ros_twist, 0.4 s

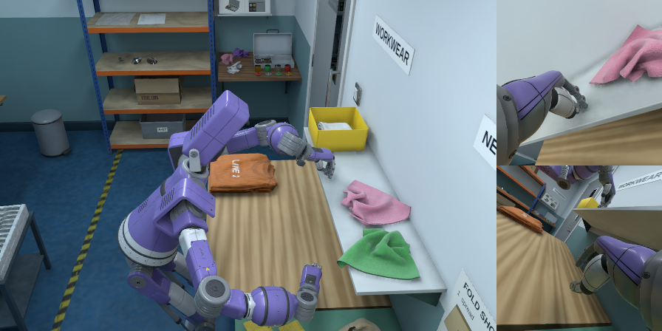R 484 -284 942, 20 54 -82, 28 77 57, 34, tips 15 23 124, 21 71 125, 4 71 125, -13 71 122. L 581 5 1194, 29 7 -95, -93 -22 -30, 0, tips 14 -53 119, 26 -49 124, 3 -49 125, -12 -51 122. Base. Camera 212 -1328 2141, 4 83 -56, 100 -5 1

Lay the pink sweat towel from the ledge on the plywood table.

right_twist: {linear: {x: 0.000, y: 0.000, z: 0.000}, angular: {x: 0.00, y: 0.00, z: 0.00}}
right_gripper: {position: 0.034}
right_thumb: {thumb_x: 0.000, thumb_y: 0.000, thumb_z: 0.000}
right_index: {index_x: 0.000, index_y: 0.000, index_z: 0.000}
right_middle: {middle_x: 0.000, middle_y: 0.000, middle_z: 0.000}
right_ring: {ring_x: 0.000, ring_y: 0.000, ring_z: 0.000}
left_twist: {linear: {x: 0.035, y: -0.018, z: 0.035}, angular: {x: -0.02, y: 0.09, z: -0.45}}
left_gripper: {position: 0.038}
left_thumb: {thumb_x: 0.003, thumb_y: 0.050, thumb_z: 0.001}
left_index: {index_x: 0.002, index_y: -0.051, index_z: 0.002}
left_middle: {middle_x: 0.002, middle_y: -0.045, middle_z: 0.000}
left_ring: {ring_x: 0.001, ring_y: -0.043, ring_z: -0.001}
cmd_vel: {linear: {x: 0.000, y: 0.000}, angular: {z: 0.000}}
